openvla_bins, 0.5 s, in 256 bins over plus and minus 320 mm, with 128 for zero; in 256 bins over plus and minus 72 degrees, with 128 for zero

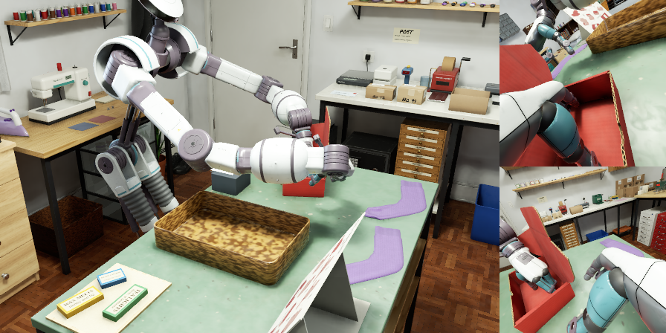R 268 45 1672, -37 45 82, 87 -16 48, 60, tips 21 3 153, 21 113 155, 8 54 93. L 218 60 1876, 0 93 37, -33 -35 88, 82, tips 23 8 154, 22 -134 151, 9 -54 93. Base. Camera 843, 0 -91 -41

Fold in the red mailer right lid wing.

108 118 135 128 142 124 128 128 128 128 128 128 128 128 128 128 128 128 128 128 128 128 215 127 130 127 128 130 129 128 128 128 128 128 128
